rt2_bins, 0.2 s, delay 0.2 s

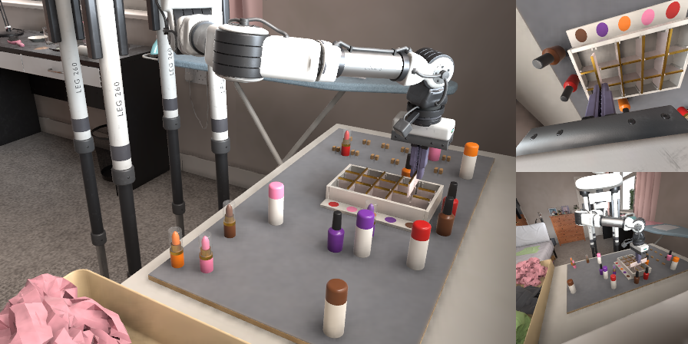R 737 216 101, -3 10 -99, -95 -31 0, 2. Base. Camera 1224 -638 540, -69 59 -43, 65 76 0

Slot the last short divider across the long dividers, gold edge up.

0 128 127 124 128 128 128 255 128 128 128
